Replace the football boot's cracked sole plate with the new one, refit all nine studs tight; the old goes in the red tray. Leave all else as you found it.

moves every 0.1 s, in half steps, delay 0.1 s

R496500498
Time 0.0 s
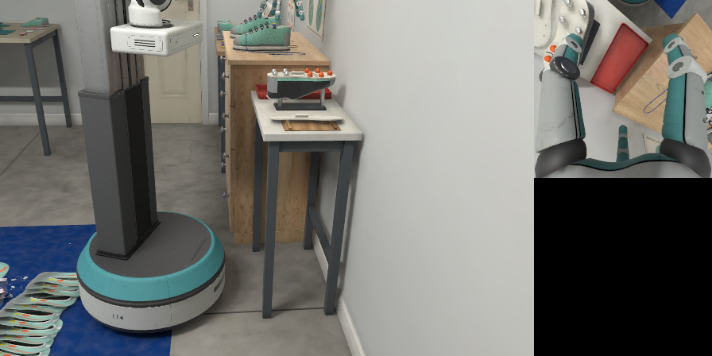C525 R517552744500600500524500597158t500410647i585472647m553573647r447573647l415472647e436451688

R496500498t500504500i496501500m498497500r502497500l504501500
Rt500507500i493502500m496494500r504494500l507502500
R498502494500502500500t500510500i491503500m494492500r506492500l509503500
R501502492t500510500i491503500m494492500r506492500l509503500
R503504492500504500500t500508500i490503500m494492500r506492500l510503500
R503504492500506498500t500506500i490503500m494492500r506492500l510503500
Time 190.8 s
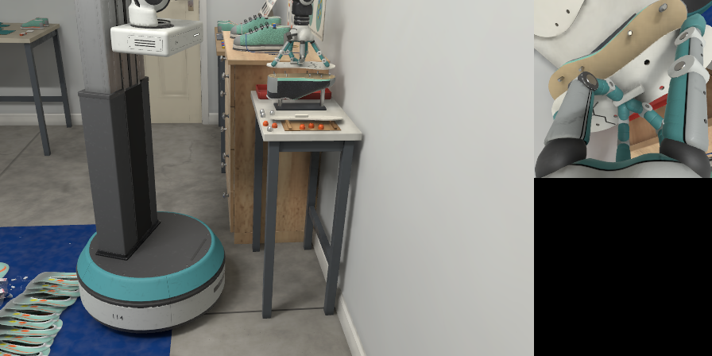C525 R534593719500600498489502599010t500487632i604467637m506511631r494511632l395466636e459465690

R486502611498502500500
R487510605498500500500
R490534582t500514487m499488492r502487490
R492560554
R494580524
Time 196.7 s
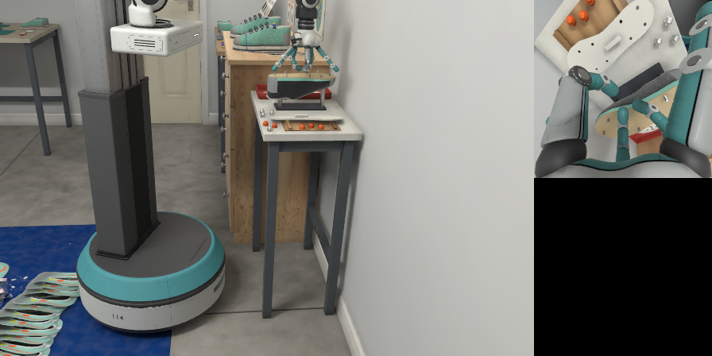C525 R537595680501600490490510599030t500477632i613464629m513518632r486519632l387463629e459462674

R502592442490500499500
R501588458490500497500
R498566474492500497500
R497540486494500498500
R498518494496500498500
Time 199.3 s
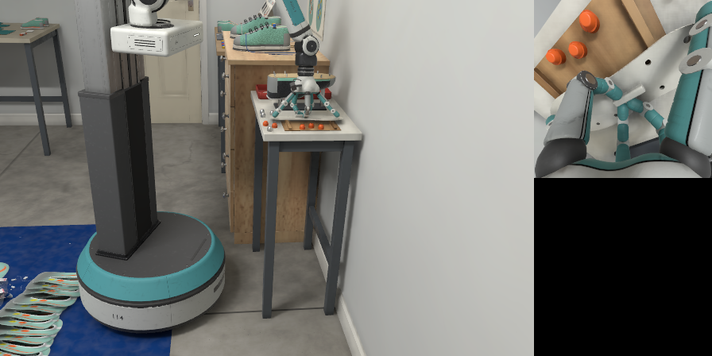C525 R538631664502598482490518598012t500484632i613464629m508510633r492511632l387463629e479484670

Rt500517487i494502505m491488488r508489489l506502505
Rt500517485i493502506m491487486r508488488l507502506
R498502498t500517486i494502505m491486487l506502505
Ri494502505m492486487r507487489l506502505
Rt500516487m493486488r507488490
Rt500515487i494502505l506502505
Rr506488490
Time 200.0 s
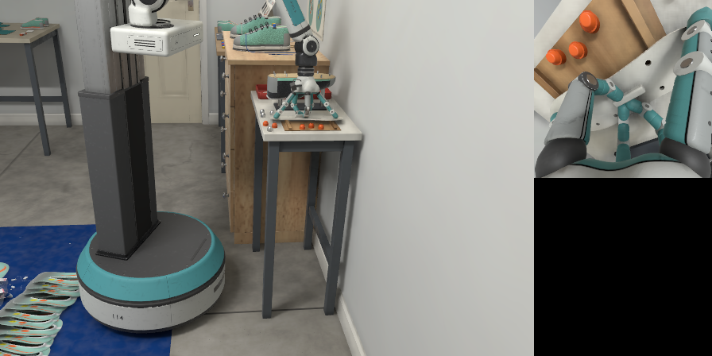C525 R538631664502598482490518598010t500487632i608465634m506511632r493511632l392465634e479484670

Rt500514488i493502505m494487489r506489491l506502505
R498494498i492502506r505489491l508502506
R498486498
R496474498t500513489l507502505
R496466498m495487490r505489492
R498466498
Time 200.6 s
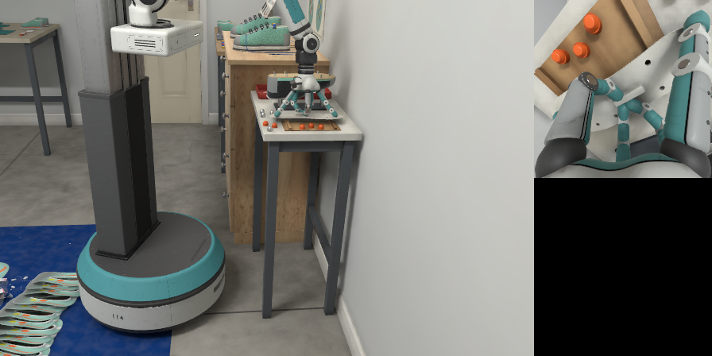C525 R538628664502598482490518598010t500487632i606466636m506511632r493511632l395466636e477482670

R496474500
R498486500r504490492l506502504
Rt500513489m496488490
Rr503490492
Rt500512490r503490493l506502504
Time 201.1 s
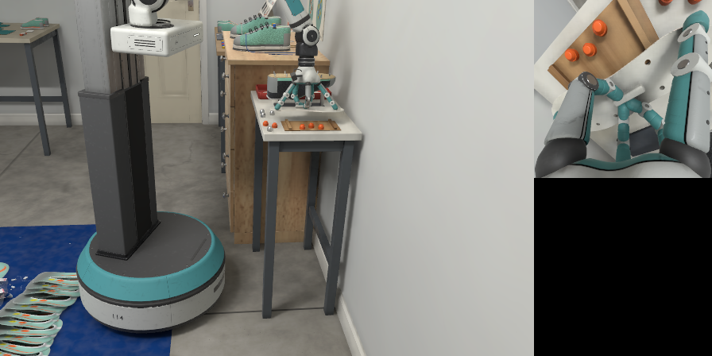C525 R538623664502598482490518598010t500487633i605465636m506511633r493511632l396466637e475478670

R496498498
R496488498504500500500
R498476498506500500500m497488491l506502504
R498454496508500501500
R496432496510500501500
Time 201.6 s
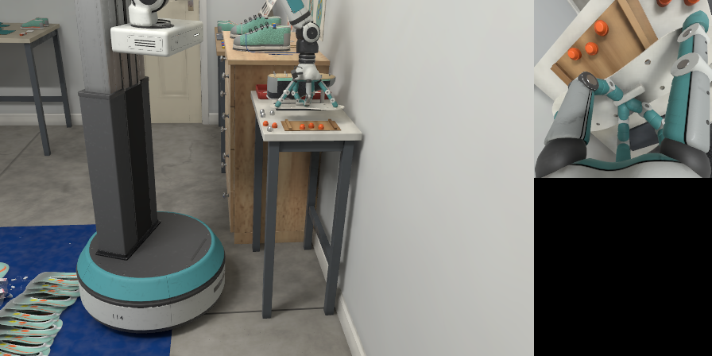C525 R538619664502599485490515598010t500486633i605465636m506511633r493511632l397466637e473476669

R496410498510500501500r502490494l506502504
R498402500508500501500
R498416506508500501500
R497438518508500501500l506502504
R495464544506500502500
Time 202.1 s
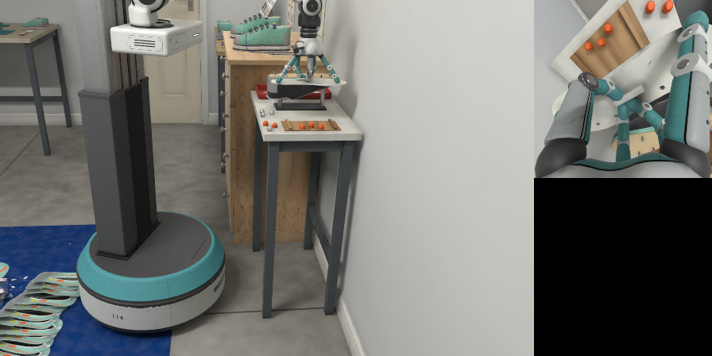C525 R538596665502600493490507599010t500486633i605465636m506511633r494511632l397466637e462464666

R493484570
R490496591
R489500603m498488491r501491494l506502504
R489502605500498500500
R489504597
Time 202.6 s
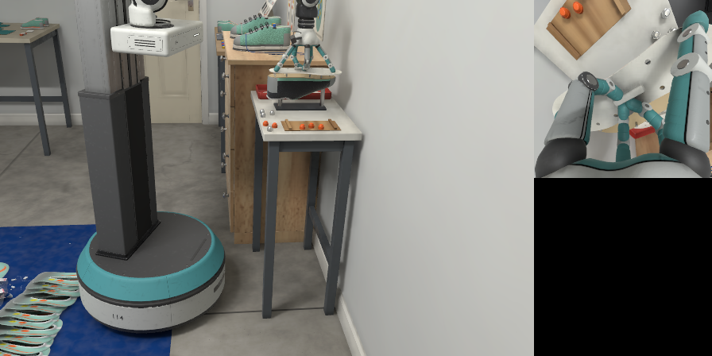C525 R536593688501600494490506599010t500486633i605465636m506511633r494511632l398467638e459462674

R491506576
R492510552
R494516528
R497520510
R498514500
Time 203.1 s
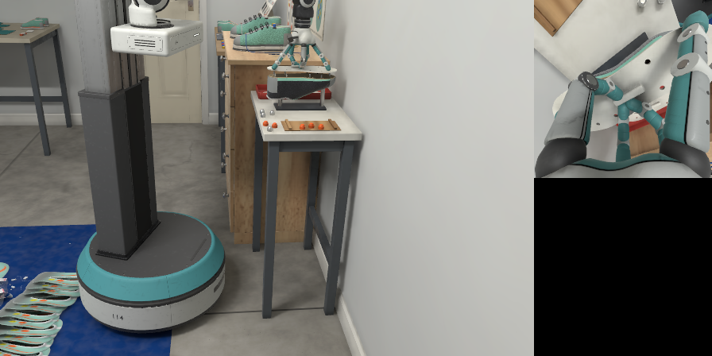C525 R535596704500600494489506599010t500486633i605465636m506511633r494511632l398467638e460464683

Rm499487491r500491494l506502504
hold
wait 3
R498502500500500498500
R498502500498500496500t500513488r499491495l506502504
R496504500
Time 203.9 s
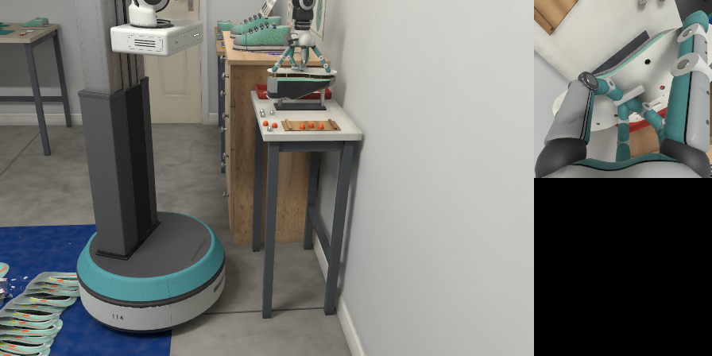C525 R535597705501600494489506599010t500486633i605465636m506511633r493511632l398467638e461465683

R496508498
R496510498
R498508498
R498508498
R496510498
